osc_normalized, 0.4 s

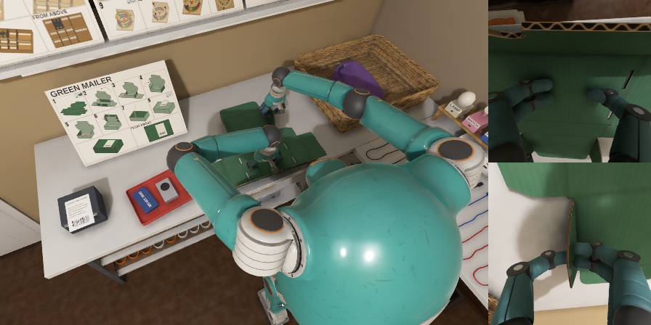R 643 -100 26, 15 2 -99, 3 100 2, 0, tips 0 -6 128, 12 12 129, -12 12 130. L 421 32 4, 17 -5 -99, 3 100 -4, 45, tips 0 31 129, 12 -31 130, -12 -31 130. Base. Camera -119 346 936, 52 -22 -83, -37 -93 2

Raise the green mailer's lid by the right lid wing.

[0.000, 0.000, 0.000, 0.000, 0.000, 0.000, 0.94, 0.000, -0.077, 0.048, 0.000, 0.082, 0.039, 0.000, 0.094, 0.049, 0.000, 0.000, 0.000, 0.000, 0.000, 0.000, 0.15, 0.000, 0.011, 0.000, 0.000, -0.007, 0.000, 0.000, 0.000, 0.000, 0.000, 0.000, 0.000]
